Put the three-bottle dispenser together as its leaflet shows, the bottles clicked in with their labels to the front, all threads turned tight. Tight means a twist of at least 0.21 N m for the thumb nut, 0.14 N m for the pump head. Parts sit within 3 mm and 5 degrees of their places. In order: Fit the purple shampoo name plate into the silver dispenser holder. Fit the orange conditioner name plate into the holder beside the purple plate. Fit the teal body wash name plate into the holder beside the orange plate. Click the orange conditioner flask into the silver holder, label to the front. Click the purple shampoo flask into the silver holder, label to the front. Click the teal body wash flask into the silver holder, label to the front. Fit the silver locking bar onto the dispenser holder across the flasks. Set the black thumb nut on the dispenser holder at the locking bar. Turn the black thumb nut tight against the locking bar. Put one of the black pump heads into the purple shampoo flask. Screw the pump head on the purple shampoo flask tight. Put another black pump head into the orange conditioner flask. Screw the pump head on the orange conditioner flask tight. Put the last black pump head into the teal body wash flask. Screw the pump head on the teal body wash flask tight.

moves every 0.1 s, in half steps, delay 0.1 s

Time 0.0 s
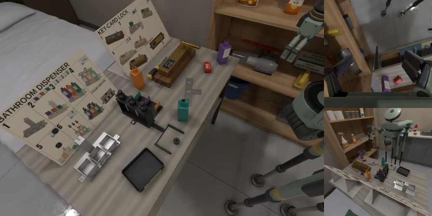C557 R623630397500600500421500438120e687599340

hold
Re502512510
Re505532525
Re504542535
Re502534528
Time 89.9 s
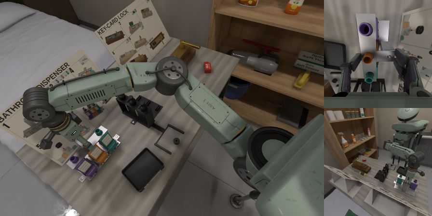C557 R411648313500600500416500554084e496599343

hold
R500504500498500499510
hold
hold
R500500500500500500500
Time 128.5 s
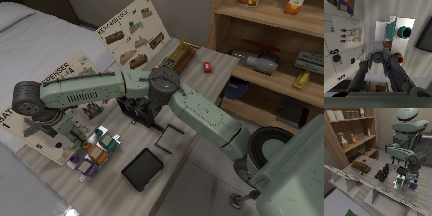C557 R405646317500600500582500443026e490606340

R499500502500612500500
R499500502500610500500e503488497
R499500502501612498500
R500500503501612498500e503488497
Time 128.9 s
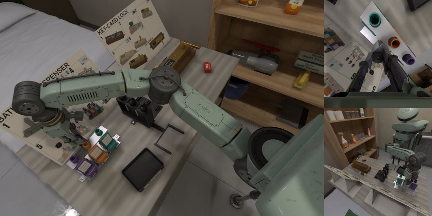C557 R405646317500600500512500401025e490604340

R500500503502610501500
R500500503502612501500e503488500
R500500503501612498500
R500500503501612498500e504486495
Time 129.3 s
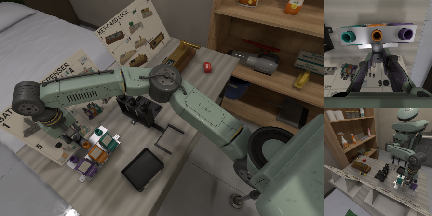C557 R405646317500600500434500425025e491602339

R500500503503612500500
R500500503503612500500e504486495
R500500503501612498500
R500500503501608498500e505486494
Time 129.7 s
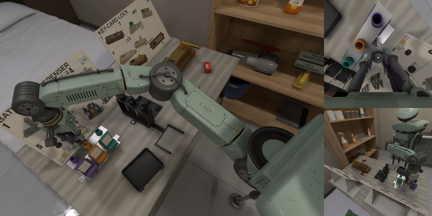C557 R405646317500600500400500500025e492600339

R502500501501594498500
R502500501500580500500
R500500503500564500500e503490497
R500500503501552498500
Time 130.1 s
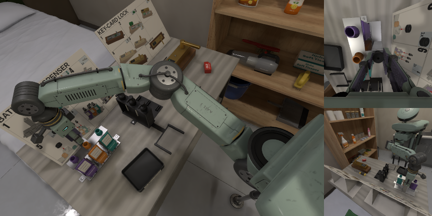C557 R405646317500600499423500564026e492598338

R500500503501530498500
hold
R503500503
R503500503500504500500
